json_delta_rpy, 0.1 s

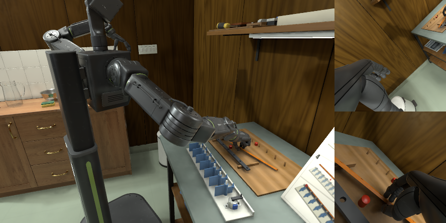R 483 -435 825, 25 2 -97, 96 -11 25, 11, tips 12 28 104, 20 51 104, 5 52 104, -8 35 51, -18 34 47. L 291 360 1231, 0 0 -100, -90 43 0, 81, tips 13 10 103, 18 -89 104, 3 -90 105, -11 -90 102, -24 -88 86. Camera -209 -868 1310, 52 77 -36, 82 -58 -4

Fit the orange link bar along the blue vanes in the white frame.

{"right": {"position": {"x": 0.4, "y": -0.1, "z": -1.3}, "rotation": {"roll": 0.3, "pitch": 3.3, "yaw": 0.3}, "grip": 0.32, "thumb": {"thumb_x": 0.0, "thumb_y": -2.9, "thumb_z": 0.0}, "index": {"index_x": 0.0, "index_y": 3.5, "index_z": 0.5}, "middle": {"middle_x": 0.0, "middle_y": 2.9, "middle_z": 0.4}, "ring": {"ring_x": 0.0, "ring_y": 0.1, "ring_z": 1.4}, "little": {"little_x": -0.2, "little_y": -0.1, "little_z": 0.9}}, "left": {"position": {"x": 0.8, "y": 0.0, "z": -0.2}}}
